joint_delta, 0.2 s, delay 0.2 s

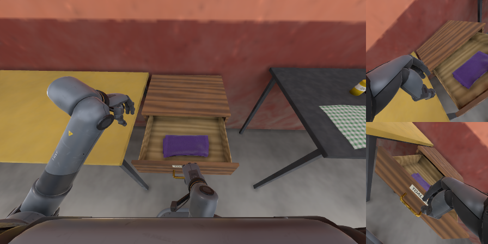R joints -10 35 -71 127 -37 -71 68, 296 -22 192, 9 1 -100, 98 18 9, 12, tips 17 33 123, 25 61 125, 6 61 124, -14 61 121. L joints 6 37 -10 144 28 -100 32, 457 216 418, -1 0 -100, -99 13 1, 41, tips 16 -18 124, 26 -76 125, 6 -76 125, -15 -76 121. Torso joints 687. Base. Head 0 53. Camera 125 0 823, 61 0 -80, 0 -100 0

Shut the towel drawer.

R497495489497485498502499t500500500i500499499m500499500r500500500 L507441519500471462452501t500500500i500500500m500500500r500501500 B500500500 E500500
